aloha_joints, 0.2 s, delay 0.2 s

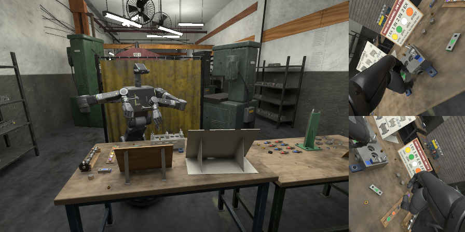R joints 94 64 -78 135 62 -92 62, 403 -251 231, 0 -17 -98, 100 4 -1, 11, tips 17 29 106, 17 66 108, 6 43 74, -10 40 66, -21 39 60. L joints 76 16 -77 112 38 -95 52, 446 -27 153, 13 22 -97, -87 50 0, 14, tips 16 -26 124, 15 -66 125, 7 -45 63, -10 -43 56, -22 -42 51. Torso joints 290. Base. Camera 1609 -633 590, -81 53 -26, 55 83 -1
[1.321, 0.274, -1.350, 1.947, 0.670, -1.650, 0.902, 0.15, 0.016, -0.026, 0.124, 0.015, -0.066, 0.125, 0.007, -0.045, 0.063, -0.010, -0.043, 0.056, -0.022, -0.042, 0.051, 1.637, 1.123, -1.362, 2.348, 1.087, -1.606, 1.074, 0.11, 0.017, 0.029, 0.106, 0.017, 0.066, 0.108, 0.006, 0.043, 0.074, -0.010, 0.040, 0.066, -0.021, 0.039, 0.060, 0.290, 0.000, 0.000, 0.000]

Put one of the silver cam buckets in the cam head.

[1.390, 0.318, -1.263, 1.883, 0.776, -1.617, 0.767, 0.00, 0.016, -0.038, 0.121, 0.017, -0.055, 0.122, 0.007, -0.045, 0.063, -0.010, -0.043, 0.056, -0.022, -0.042, 0.051, 1.638, 1.269, -1.329, 2.360, 1.120, -1.599, 1.026, 0.12, 0.017, 0.028, 0.106, 0.017, 0.066, 0.108, 0.006, 0.043, 0.074, -0.010, 0.040, 0.066, -0.021, 0.039, 0.060, 0.290, 0.000, 0.000, 0.000]
